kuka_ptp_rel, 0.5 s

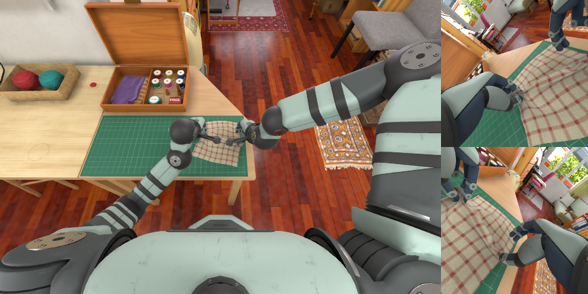R joints 114 21 46 123 41 38 6, 461 -71 795, 2 21 -98, 100 -2 1, 38, tips 12 14 105, 20 65 105, 5 64 105, -9 34 55. L joints 21 14 138 121 -33 97 -166, 466 64 799, -1 -11 -99, -100 2 1, 0, tips 13 -38 103, 21 -45 105, 5 -47 104, -8 -36 47. Torso joints 653. Base. Head 0 62. Camera 118 0 1367, 47 0 -88, 0 -100 0

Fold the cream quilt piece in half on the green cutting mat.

R: PTP_REL {A1 0.37, A2 0.19, A3 0.06, A4 0.28, A5 0.16, A6 -0.19, A7 0.11}
R: GRIP(38.2)
L: PTP_REL {A1 1.88, A2 -1.24, A3 1.23, A4 -0.73, A5 0.36, A6 1.81, A7 -0.95}
